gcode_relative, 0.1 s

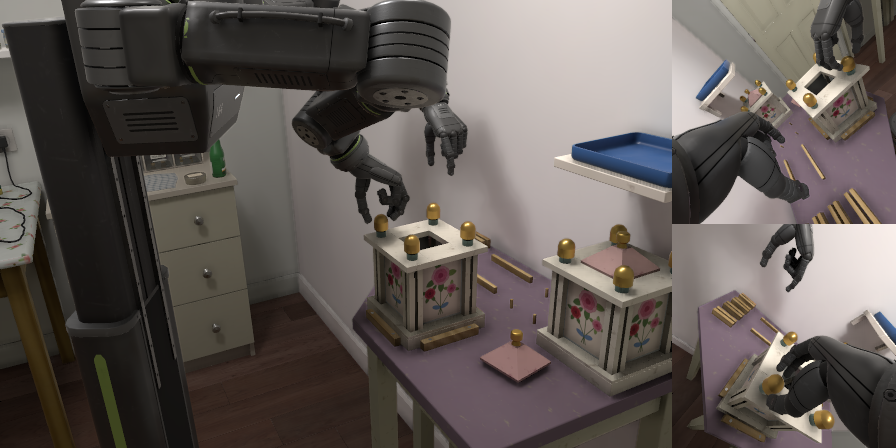R 347 53 192, 0 -2 -100, 93 38 -1, 31, tips 12 18 104, 20 61 105, 5 61 105, -8 34 54, -18 34 48. L 468 231 222, 0 0 -100, -42 91 0, 41, tips 13 -2 105, 13 -75 106, 5 -36 63, -8 -33 55, -18 -33 50. Base. Camera 352 -877 555, -8 92 -37, 100 6 -6

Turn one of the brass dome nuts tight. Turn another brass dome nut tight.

T1 G91 G1 X-0.7 Y-0.2 Z4.1 A0.0 B0.0 C0.0 S30.4
T2 G91 G1 X0.0 Y0.0 Z0.0 A0.0 B0.0 C0.0 S25.3
T2 M100 (thumb) 0.0 -3.3 0.0
T2 M100 (index) 0.0 4.4 0.6
